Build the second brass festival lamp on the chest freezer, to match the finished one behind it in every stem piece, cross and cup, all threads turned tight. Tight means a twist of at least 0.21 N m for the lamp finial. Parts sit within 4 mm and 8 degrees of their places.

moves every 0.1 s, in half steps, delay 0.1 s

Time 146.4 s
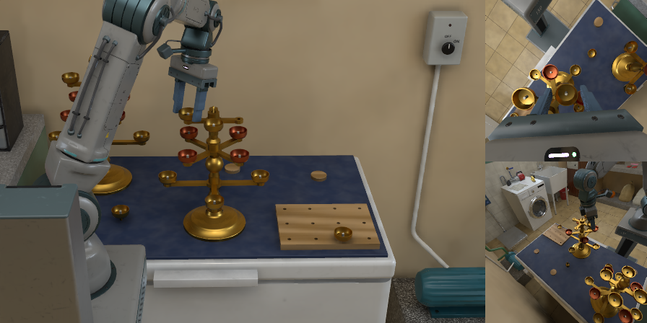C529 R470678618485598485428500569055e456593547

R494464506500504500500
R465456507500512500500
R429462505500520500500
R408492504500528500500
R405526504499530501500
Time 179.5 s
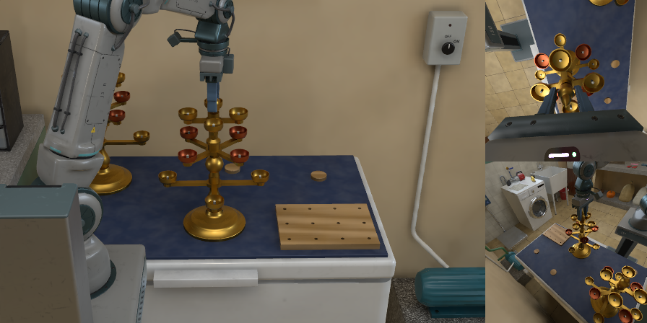C529 R485672619500600500498500600037e444589546

R500500500500392500500e514502492
R500500500500392500500
R501500499501392501500
R500500500501392501500
R499500501500392500500
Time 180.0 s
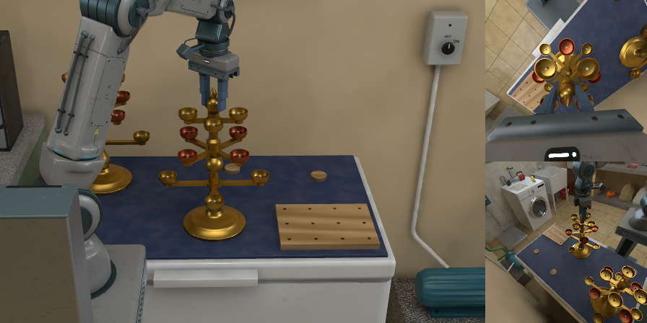C529 R485672619500600500415500553037e447590544

R500500500500392500500
R500500500500392500500e517504489
R500498500501392501500
R500498500501392501500
R500500500501392501500
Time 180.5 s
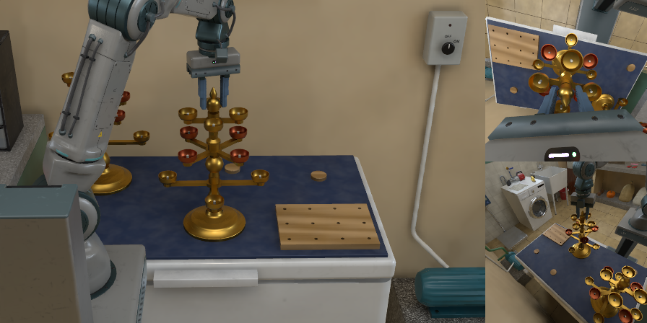C529 R485672619500600500409500459037e451590542

R500500500501390499500
R500500500501390499500
R500500500500392500500e526508489
R500500500500392500500
R501500499501392501500
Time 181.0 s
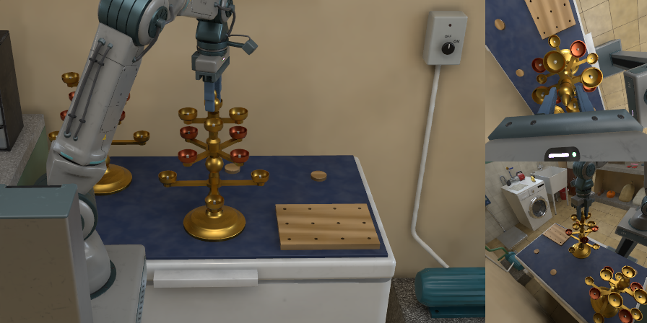C529 R485672619500600500484500401037e456592540

R499500499501392501500
R500498500500392500500
R501500501500400500500e535514487
R500500500501436501500
R500500500501476501500
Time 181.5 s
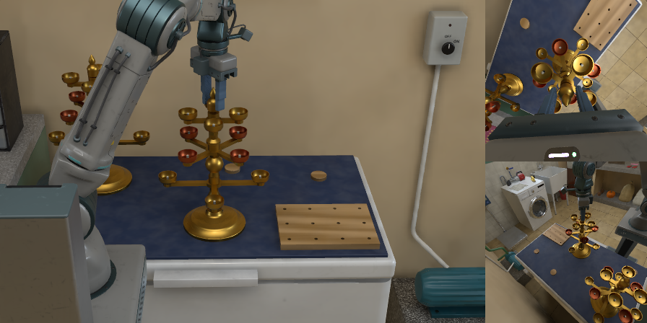C529 R485672619500600500570500428037e463595537

hold
hold
R501500499500500500491
hold
hold
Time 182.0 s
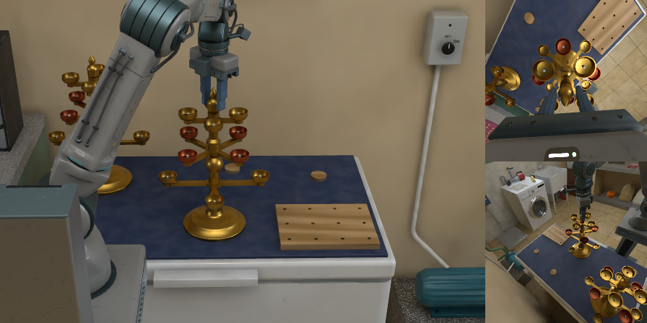C529 R485672619499600500573500432029e465595536

R500500500500502500491
hold
hold
R500500500500506500500
R500500500499544499500
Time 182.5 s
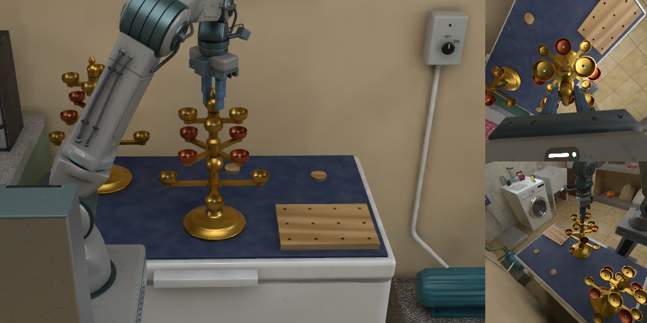C529 R485672619499600500572500431029e464595536

R500500500499584499500
R500502500499604499500
R500502500497608500500
R500502500497608500500e477494511
R500502500497608500500
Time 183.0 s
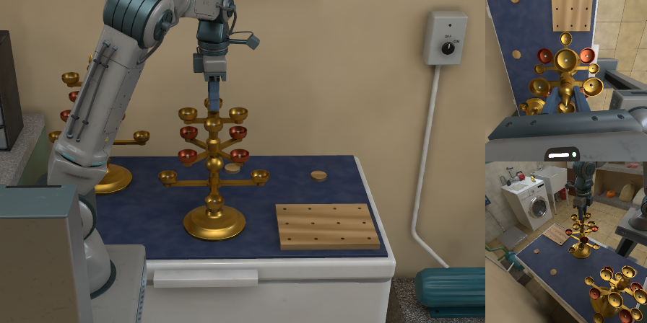C529 R485672619500600501502501400029e458592539

R500502500497608500500
R500502500497608500500
R500502500497608500500
R500502500497610500500
R500502500499610501500e491498508
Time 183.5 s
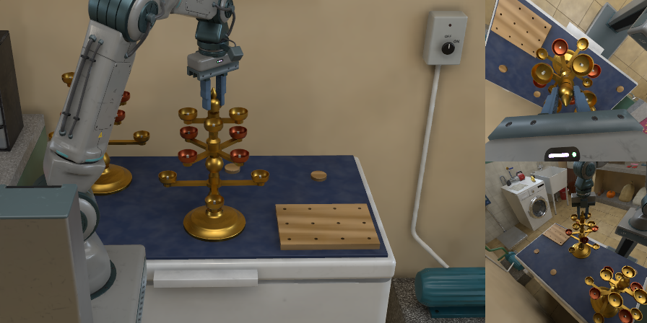C529 R485672619501600501418501443029e451590541

R500502500499608501500
R500502500499608501500
R500504500499608501500
R500504500499608501500
R500504500499610501500
